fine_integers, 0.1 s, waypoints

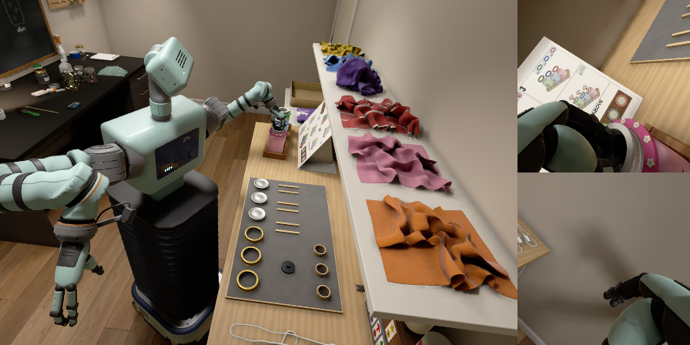R 358 -460 322, 0 0 -100, 50 -87 0, 81, tips 13 -10 103, 18 89 104, 3 90 105. L 125 611 149, 2 3 -100, -98 -18 -3, 10, tips 13 -29 104, 20 -52 106, 5 -50 106. Base. Camera 759 -533 852, -42 67 -61, 81 58 7
35773,-46011,32150,-30338,-8133,-8,8060,1263,-1034,10330,1783,8899,10427,339,8963,10528,12516,61083,14874,-23826,19913,-32,952,1288,-2932,10381,2037,-5240,10601,478,-5048,10570,0,0,0

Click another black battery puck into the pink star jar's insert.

35745,-46046,32135,-30277,-8286,-8,8060,1258,-1031,10331,1785,8896,10429,337,8961,10529,12553,61080,14836,-23890,19966,16,1251,1286,-2723,10374,2008,-5160,10575,477,-5250,10566,6,6,-4
